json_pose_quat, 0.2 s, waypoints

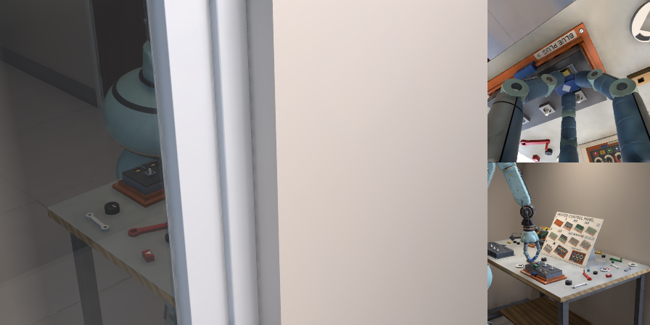R 223 -172 85, 0 -3 -100, 87 48 -2, 17, tips 0 -15 147, 14 8 146, -16 9 146. Base. Camera 1716 -1249 905, -68 58 -44, 66 75 -4
{"arm": {"position": [0.223, -0.172, 0.085], "rotation": [0.006, 0.507, 0.862, -0.015], "gripper": 0.017, "thumb": [0.000, -0.015, 0.147], "index": [0.014, 0.008, 0.146], "middle": [-0.016, 0.009, 0.146]}, "base": [0.000, 0.000, 0.000]}

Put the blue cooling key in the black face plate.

{"arm": {"position": [0.222, -0.175, 0.074], "rotation": [0.005, 0.510, 0.860, -0.021], "gripper": 0.002, "thumb": [0.000, -0.008, 0.144], "index": [0.009, 0.005, 0.144], "middle": [-0.007, 0.002, 0.142]}}
